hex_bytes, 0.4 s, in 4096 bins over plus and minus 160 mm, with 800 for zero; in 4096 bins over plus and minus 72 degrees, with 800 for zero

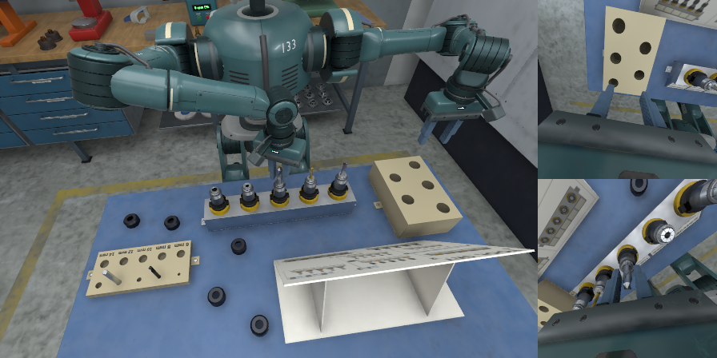R 12 514 440, 0 100 -1, -92 0 39, 22. L 398 453 502, 0 100 0, -100 0 -6, 46. Base. Camera 690, -2 77 64, 100 3 0

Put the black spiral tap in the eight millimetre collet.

81F8185798008017E3CC580080080080080080095A800800800
